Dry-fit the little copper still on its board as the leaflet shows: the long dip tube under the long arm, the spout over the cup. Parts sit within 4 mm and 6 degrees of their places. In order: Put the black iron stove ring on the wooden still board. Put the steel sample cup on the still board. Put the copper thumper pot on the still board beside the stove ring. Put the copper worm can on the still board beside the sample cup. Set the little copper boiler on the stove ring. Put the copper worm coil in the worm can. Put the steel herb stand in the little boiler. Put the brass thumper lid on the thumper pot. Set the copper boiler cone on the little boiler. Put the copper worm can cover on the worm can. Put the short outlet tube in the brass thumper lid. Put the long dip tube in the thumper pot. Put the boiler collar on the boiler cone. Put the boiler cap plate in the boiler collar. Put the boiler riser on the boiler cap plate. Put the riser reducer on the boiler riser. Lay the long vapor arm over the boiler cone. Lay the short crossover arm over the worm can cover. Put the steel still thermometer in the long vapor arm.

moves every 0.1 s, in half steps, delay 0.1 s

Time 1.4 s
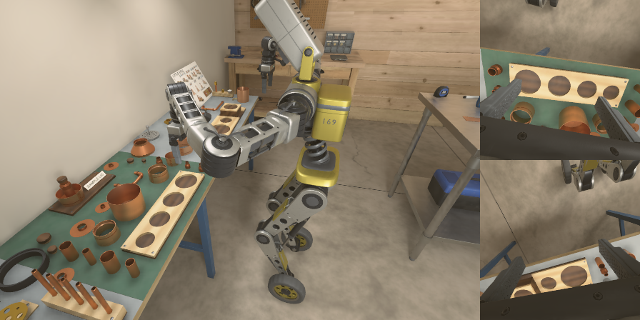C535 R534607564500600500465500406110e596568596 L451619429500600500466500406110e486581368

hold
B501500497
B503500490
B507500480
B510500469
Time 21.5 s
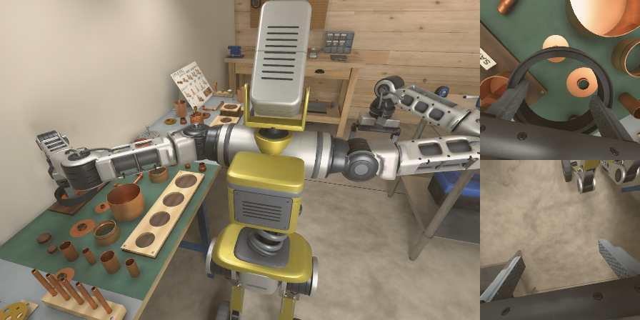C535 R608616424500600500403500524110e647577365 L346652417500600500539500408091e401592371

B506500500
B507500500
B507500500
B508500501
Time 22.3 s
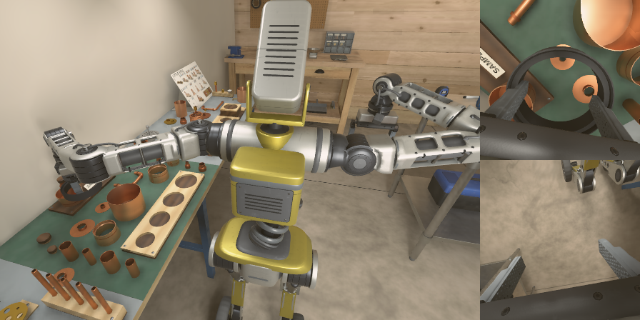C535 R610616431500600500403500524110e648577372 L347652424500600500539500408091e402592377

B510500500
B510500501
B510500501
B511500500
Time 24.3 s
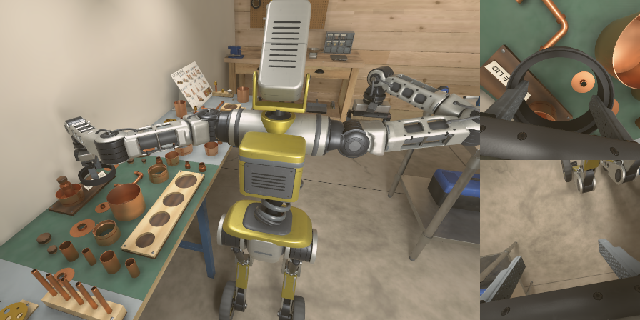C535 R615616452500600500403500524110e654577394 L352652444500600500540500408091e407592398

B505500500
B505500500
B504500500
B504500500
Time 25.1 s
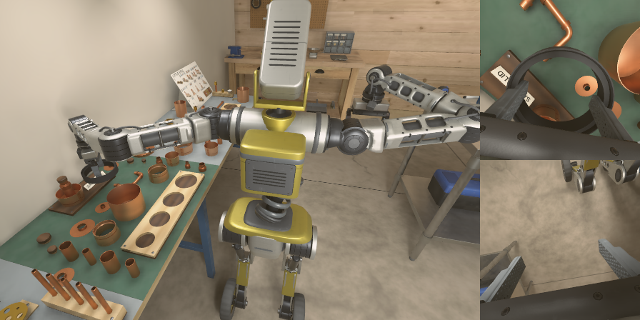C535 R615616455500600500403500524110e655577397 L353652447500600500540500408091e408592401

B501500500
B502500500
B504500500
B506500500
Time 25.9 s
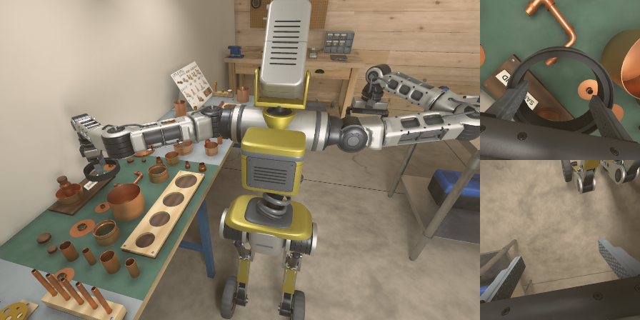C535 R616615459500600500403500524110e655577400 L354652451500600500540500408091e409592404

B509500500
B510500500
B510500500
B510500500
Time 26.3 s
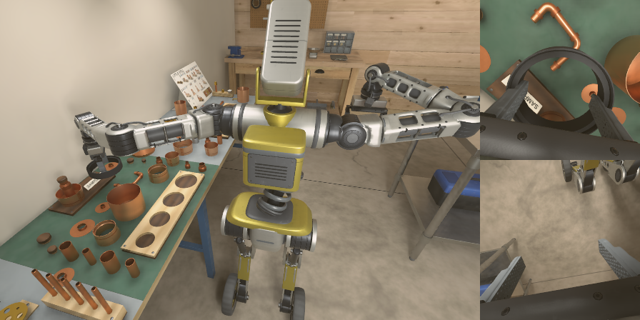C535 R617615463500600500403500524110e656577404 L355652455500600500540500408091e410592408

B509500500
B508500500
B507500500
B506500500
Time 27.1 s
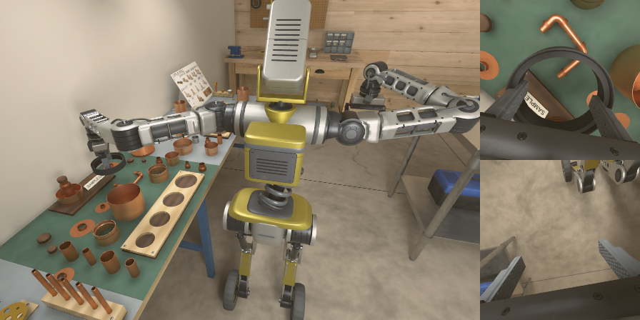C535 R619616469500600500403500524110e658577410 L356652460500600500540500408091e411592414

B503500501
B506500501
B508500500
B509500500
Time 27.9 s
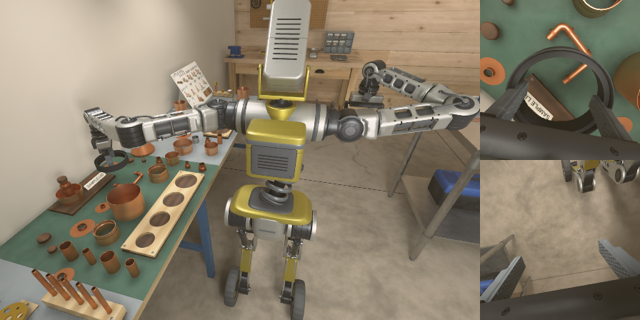C535 R620616474500600500403500523110e659577416 L357652466500600500540500408091e413592420

hold
hold
hold
hold
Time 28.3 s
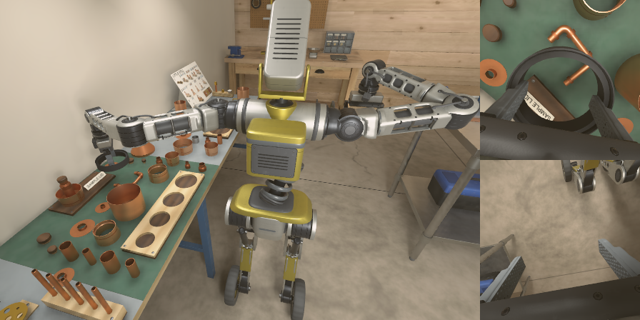C535 R620616475500600500403500523110e659577417 L358652466500600500540500408091e413592420

hold
L520502522
L543506548
L559506568
L567506574e491504515
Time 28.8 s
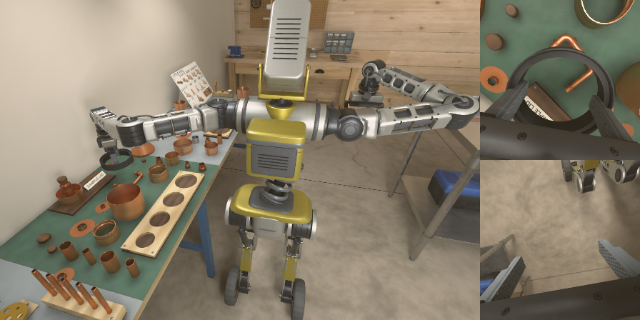C535 R620616475500600500403500523110e659577417 L363654473500600500540500408091e412591421

L571506579e489506524
L571506582e487502531
L569506580e483500539
L569504580e484502544
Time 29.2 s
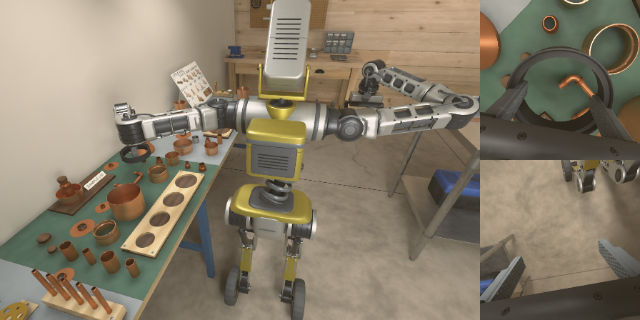C535 R620616475500600500403500523110e659577417 L377656489500600500540500408091e410592426

L569502580e486504550
L569502580e484502557
L569502580e486500565
L571502582e488500571
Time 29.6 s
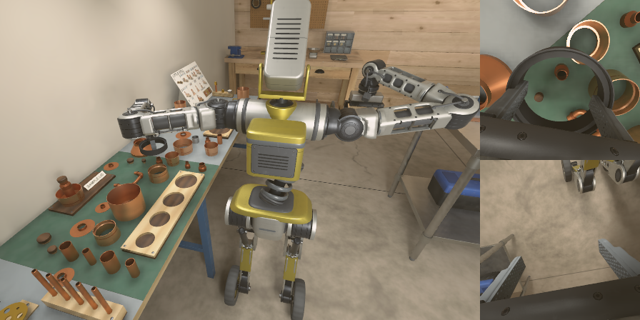C535 R620616475500600500403500523110e659577417 L394658509500600499540500408091e406593441

L571500582e492502573
L569500580e496502578
L569500580e499502582
L569502580
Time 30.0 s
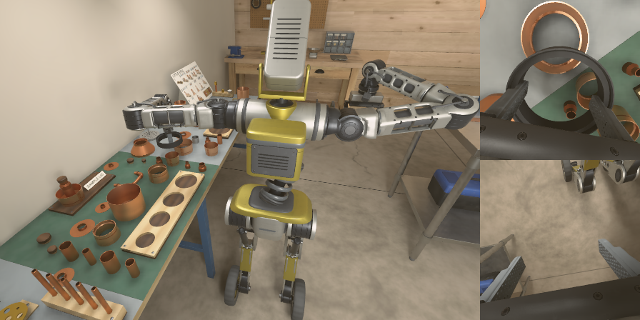C535 R620616475500600500403500523110e659577417 L407660525500600499540500408091e405593454

L569502580
L569502580
L569502580
L569504580
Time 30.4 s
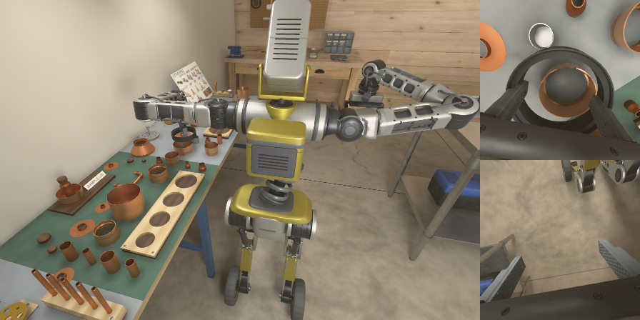C535 R620616475500600500403500523110e659577417 L424661545500600499540499408091e409593479

L571506579
L571508576e544498588
L571510576
L571510576
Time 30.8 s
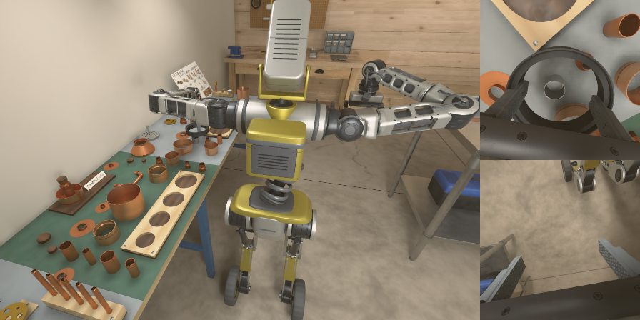C535 R620615475500600500403500523110e659577417 L440664562500600499540499408091e419594498

L573514575501500502500
L571516576
L569520570
L564522564
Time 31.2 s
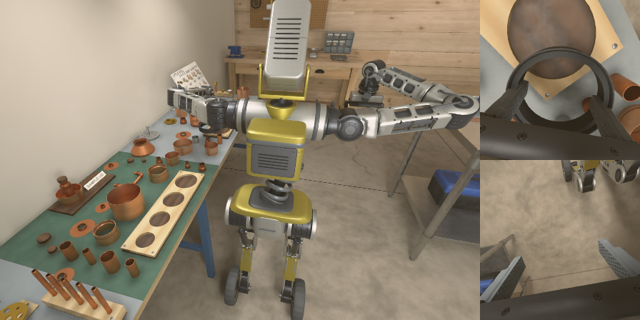C535 R620616475500600500403500523110e659577417 L455669579499600499540500408091e436598515

L547522549
L529520533
L511510514
L502498503
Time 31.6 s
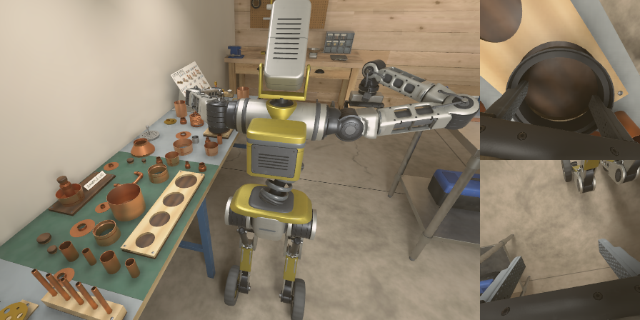C535 R620616475500600500403500523110e659577417 L465675589499600500540500408091e448602521

hold
hold
hold
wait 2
L497498500
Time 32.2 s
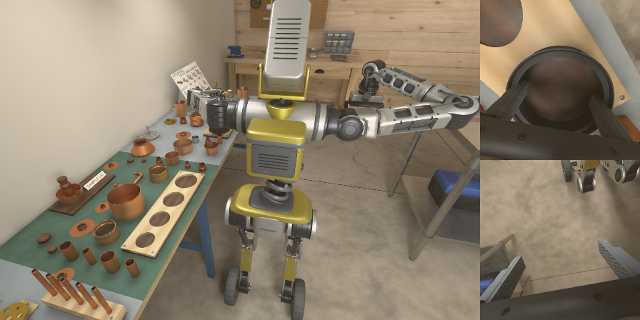C535 R620616475500600500403500523110e659577417 L465675589499600500540500408091e447602521

L497500500
L500504500
L503504500
L502504499
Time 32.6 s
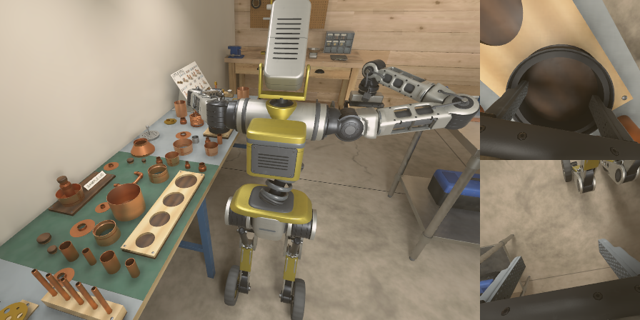C535 R620616475500600500403500523110e659577417 L464676589499600500540500408091e448602521

L500502500
L500502500
hold
hold
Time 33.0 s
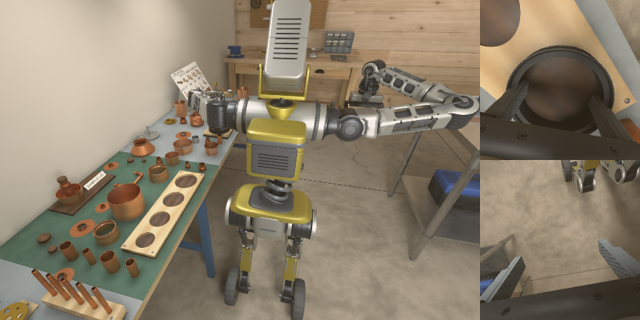C535 R620616475500600500403500523110e659577417 L464678589499600500540500408091e448603521

L500496500
hold
hold
L500496500500500500490
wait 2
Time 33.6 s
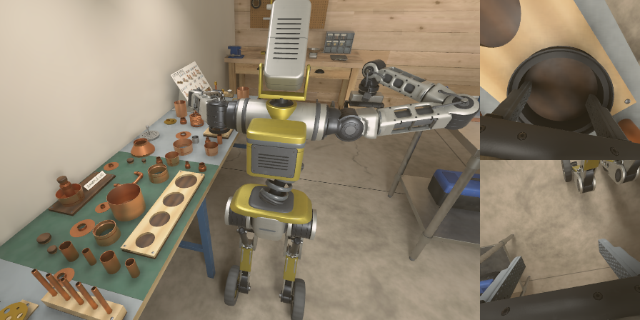C535 R620616475500600500403500523110e659577417 L465677589500600500540500408081e448603521

hold
hold
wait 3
L500500497
hold
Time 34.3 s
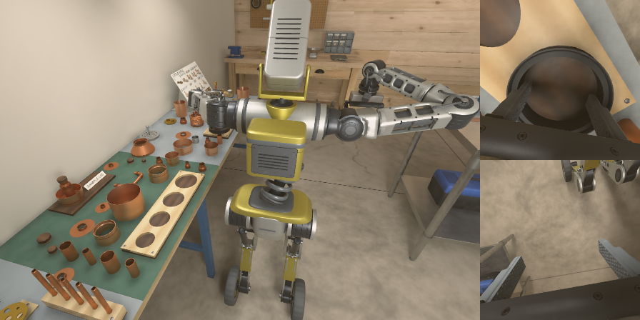C535 R620616475500600500403500523110e659577417 L465677589499600500540500408081e448603521

hold
hold
L500482500
L499466498
L496460498
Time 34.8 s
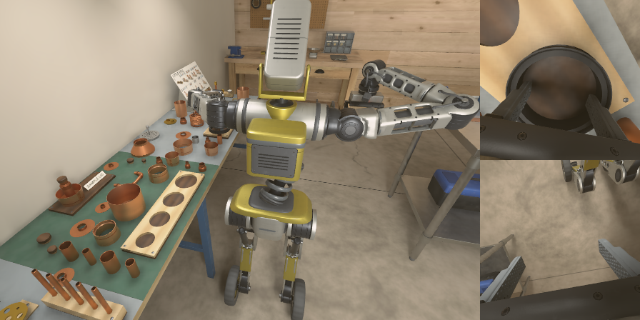C535 R620616475500600500403500523110e659577417 L465676589499600500540500408081e447602521

L492464493
L483468485
L468474472500500500491
L447478456
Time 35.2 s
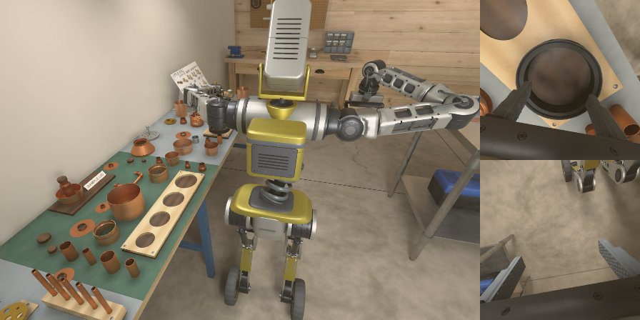C535 R620616475500600500403500523110e659577417 L463668587499600500540500408081e443598519

L430482441500500500482
L419488431
L419498427499500498496
L421510427
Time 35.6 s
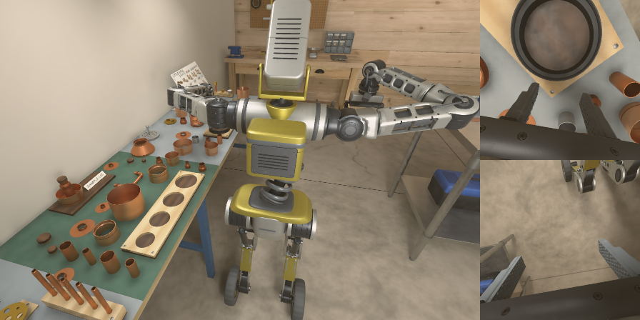C535 R620616475500600500403500523110e659577417 L448664575499600501540501408062e426595507

L428520432
L446526446
L466528463
L483516482
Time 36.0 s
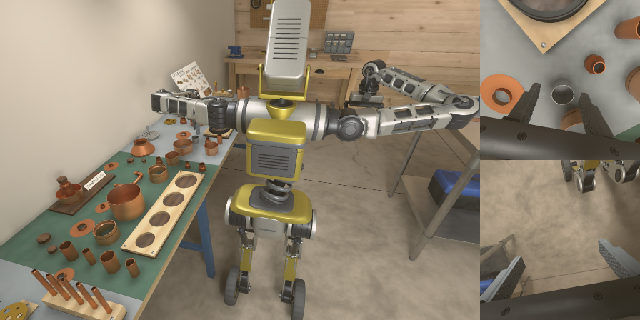C535 R620616475500600500403500523110e659577417 L433668560500600500540500408058e415595492

hold
hold
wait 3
L501500502
hold
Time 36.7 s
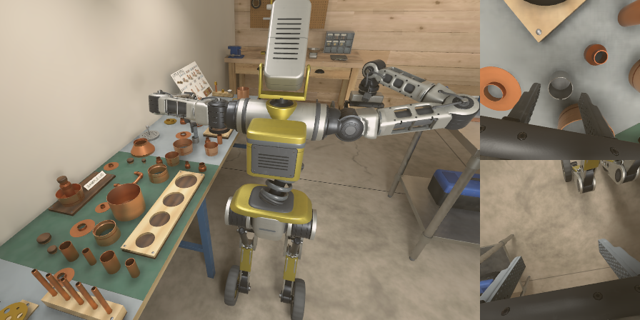C535 R620616475500600500403500523110e659577417 L431670558500600500540500408058e414595491

hold
hold
L500522500
L502544499
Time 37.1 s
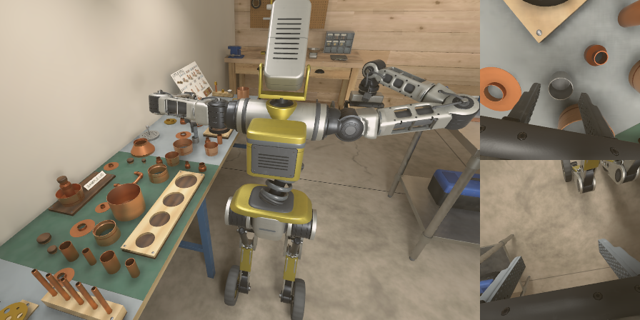C535 R620616475500600500403500523110e659577417 L431671558500600500540500408058e414596491

L502544499
L500532500
L499518498
hold
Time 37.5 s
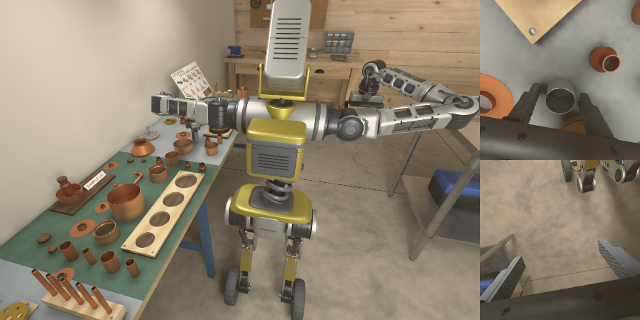C535 R620616475500600500403500523110e659577417 L431679558500600500540500408058e415597493

L500500500
L500500500500500500476
hold
hold
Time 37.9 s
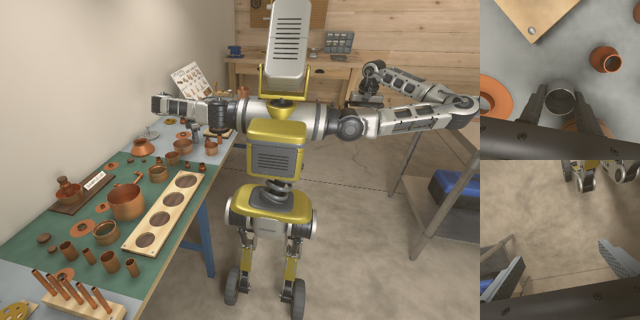C535 R620616475500600500403500523110e659577417 L431679558500600500540500408039e415598493

hold
L500500500500500500493
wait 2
L503480500
L508456501e494484492
L521434504e496478498
L532420505
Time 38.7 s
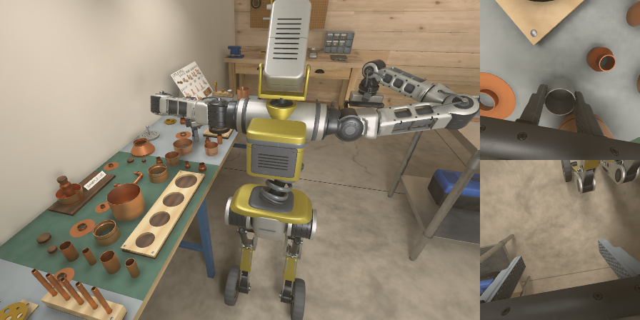C535 R620616475500600500403500523110e659577417 L433673558500600500540500408039e415595492

L539418504
L542424505
L535440505
L524458504
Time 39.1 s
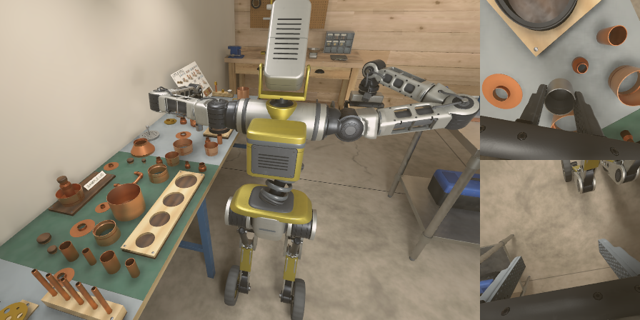C535 R620616475500600500403500523110e659577417 L440657559500600500540500408039e415592492

L511478501
hold
hold
L500502500
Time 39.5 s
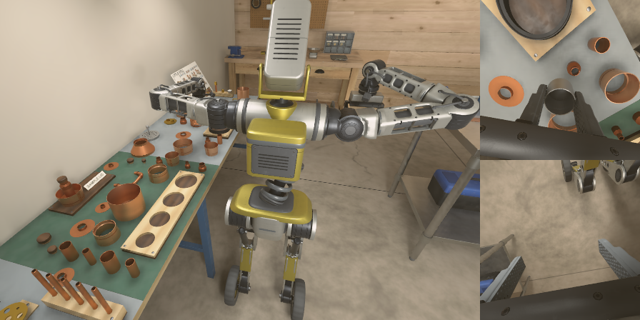C535 R620616475500600500403500523110e659577417 L443651560500600500540500408039e415591493

hold
hold
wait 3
B503500499
L500500500 B511500497
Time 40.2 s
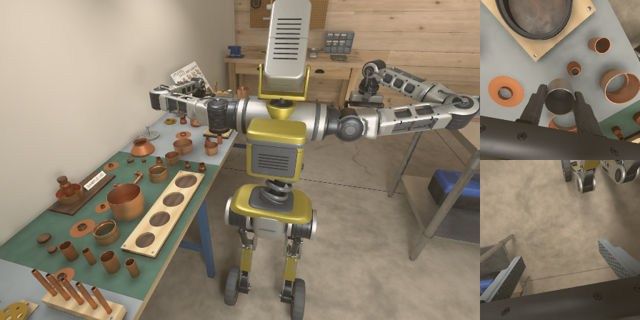C535 R620616475500600500403500523110e659577417 L443652560500600500540500408039e416591494

B523500494
B535500491
B545499488
B553499486
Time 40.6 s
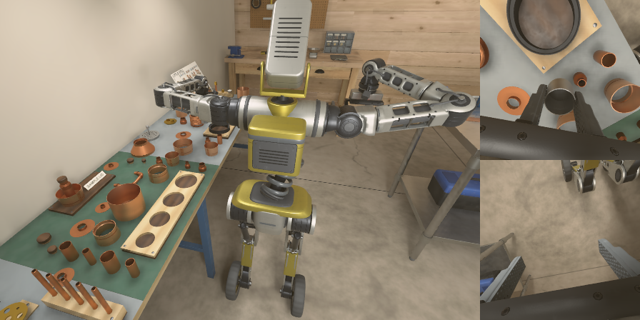C535 R623615482500600500403500525110e661577423 L448652570500600500538500408039e419591504

B559499484
B563499483
B564499483
B562499484
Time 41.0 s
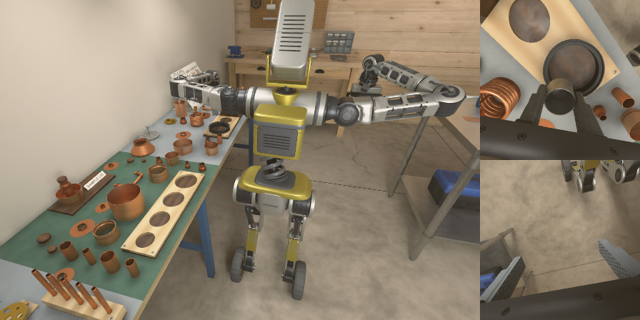C535 R632616502500600500405500530110e667577442 L461652598500600500534500406039e429591534

B558499485
B552500486
B543500488
B533500491
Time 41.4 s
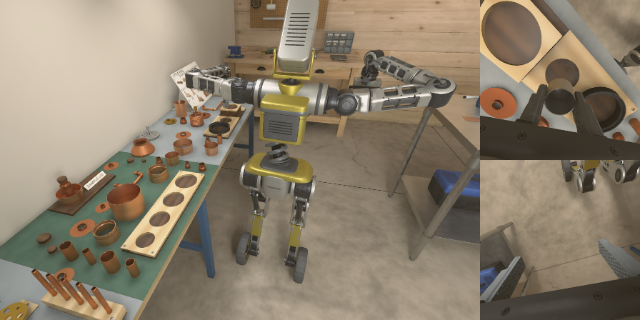C535 R643616525500600500406500535110e676577463 L477652629500600500529500404039e443591569

B523500494
B511500497
B507500504
B515500517
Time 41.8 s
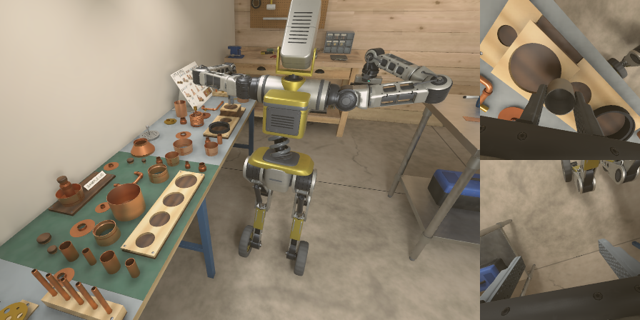C535 R647616531500600500407500536110e678577469 L482652638500600500528500404039e446591576

B529501531
R501502507 L501504504 B543501544
L498502501 B553502553
R500500503 B558503559
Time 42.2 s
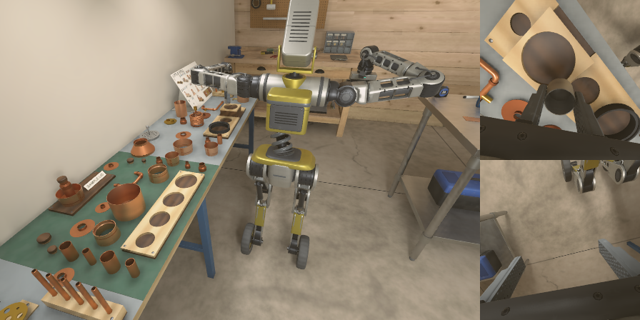C535 R647616554500600500403500526110e686577501 L472652643500600500538500407039e442591578

B559504561
B557503559
L499500498 B551502553
B542502543
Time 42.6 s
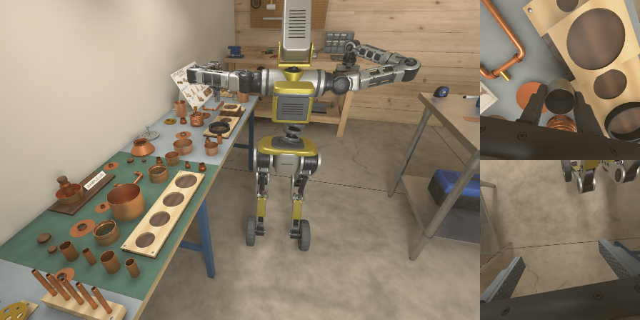C535 R643616591500600500400500510110e689577539 L456652650500600500552500415039e437591581

B529501530
L502498499 B515501516
R503500495 L503498500
hold
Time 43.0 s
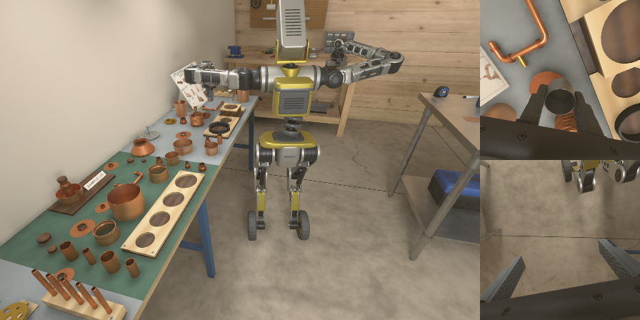C535 R637616613500600499400500500110e689576565 L445652654500600500560500420039e434592582

hold
hold
hold
hold
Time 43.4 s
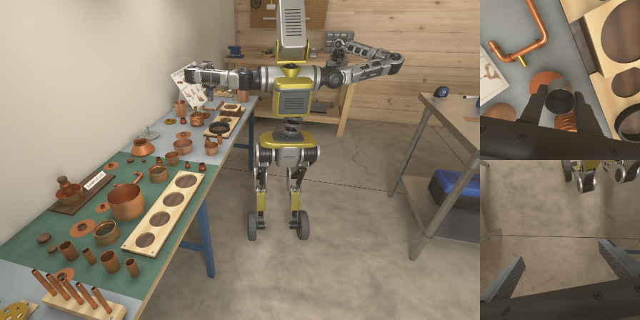C535 R637616612500600500400500500110e689577565 L446652653500600500560500420039e434592582

L527500514
L557502529500498500500
L582506539500490500500
L593508543500480500500
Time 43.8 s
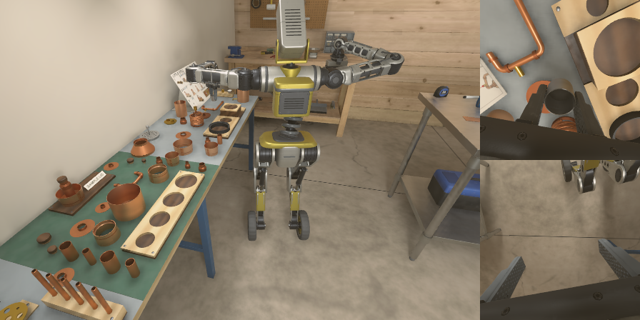C535 R637616612500600500400500500110e689577565 L456653659500600500563500422039e437592590

L598510542500472500500
L594512540502468499500
L583518534502470499500
L570526526500474500500e533506545
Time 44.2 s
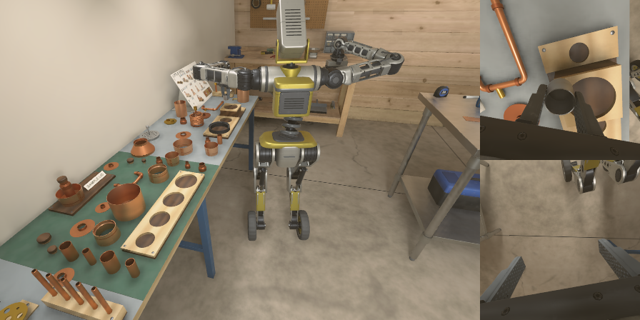C535 R637616612500600500400500500110e689577565 L475655667500600500577500436039e443592601

L552534520500480500500e529506536
L534536514500486500500
L519532508500492500500
L509526505502494499500
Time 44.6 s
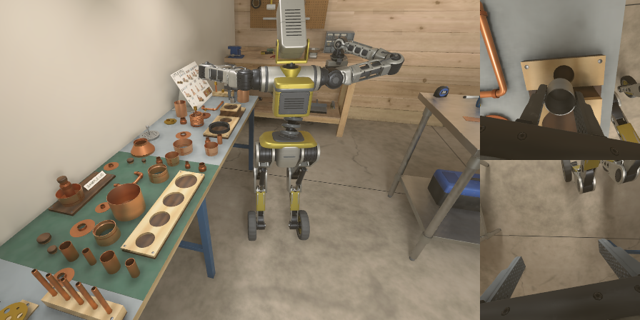C535 R637616612500600500400500500110e689577565 L485662671500600499585500447039e449594609

L507524502
L506522501500498500500
L504522502
L502524503
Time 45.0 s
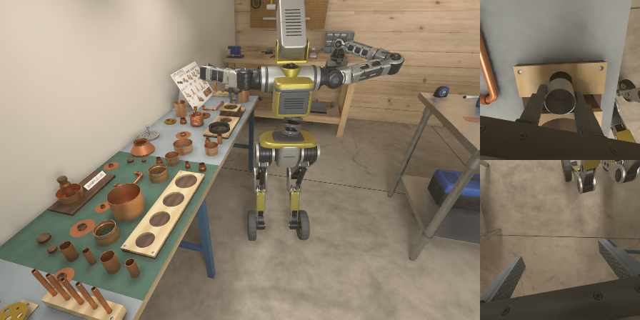C535 R637616612500600500400500500110e689577565 L486668672500600500586500449039e451597611

L501524502
L500520500
L500510500
hold
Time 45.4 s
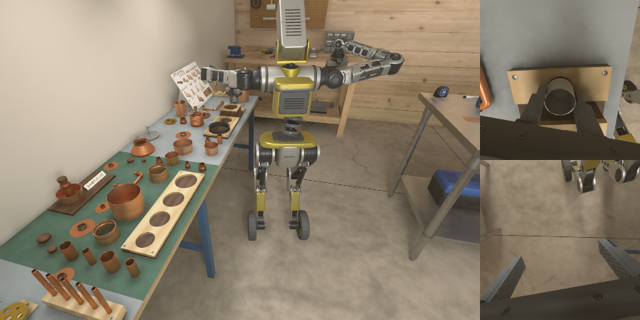C535 R637616612500600500400500500110e689577565 L487672672500600500586500449039e452599611

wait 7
L499502498
L500504497
L500508497
L500510500
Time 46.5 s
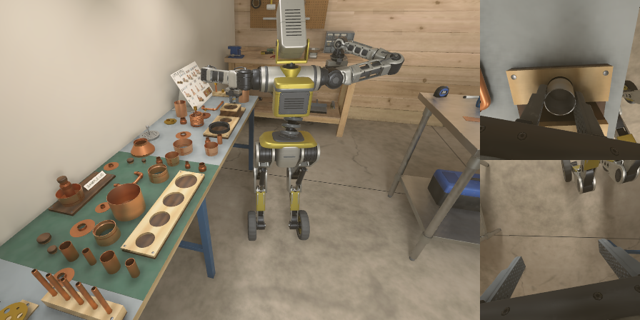C535 R637616612500600500400500500110e689577565 L487673671500600500586500449039e452599611

L500510500
L500508500
L501508502
L501506502
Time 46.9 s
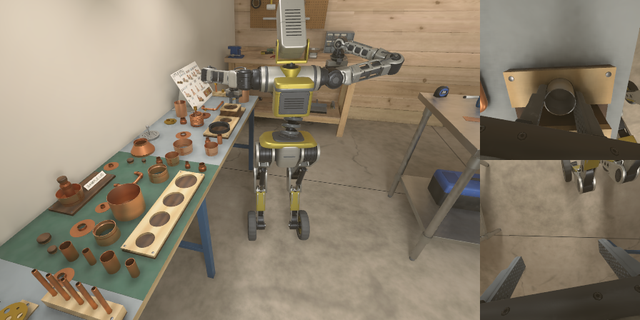C535 R637616612500600500400500500110e689577565 L486675671500600500586500449039e452600611

hold
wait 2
L500500500500500500511
hold
hold
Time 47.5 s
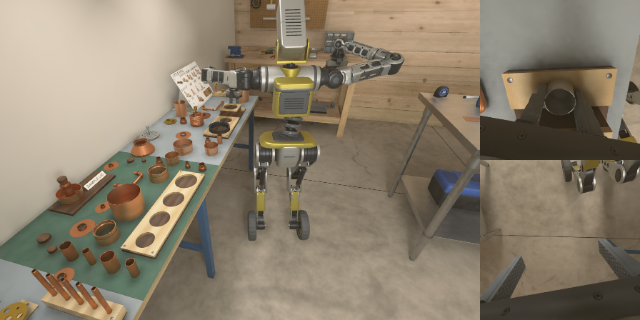C535 R637616612500600500400500500110e689577565 L487676671500600500586500449050e452600611

hold
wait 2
L500476500
L497450500
L484438500502498499500
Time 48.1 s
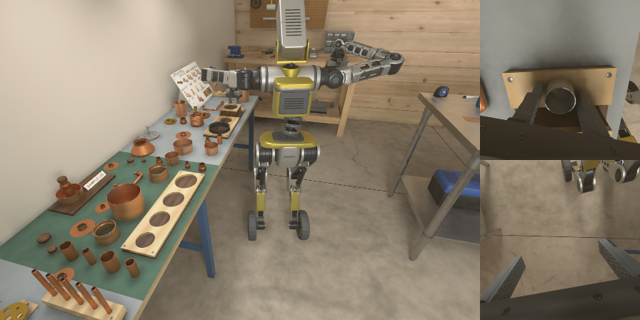C535 R637616612500600500400500500110e689577565 L487672672500600500586500449050e451598611

L466440496503496498503
L439444495507494497500
L418452494509492495507
L406464491509490495500
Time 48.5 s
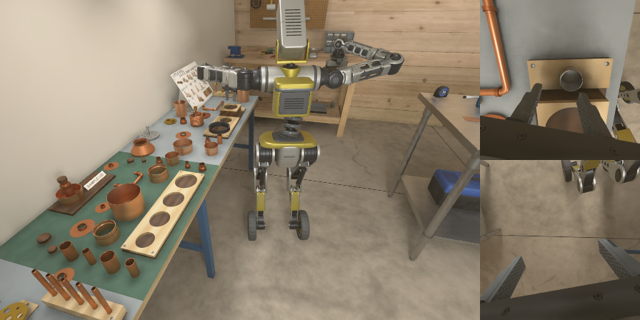C535 R638616612500600500400500500110e689577565 L479661671502600503588500452053e446595605

L402470489511490494510
L400476487512490493500
L400478487513488494511
L401482485513488494500
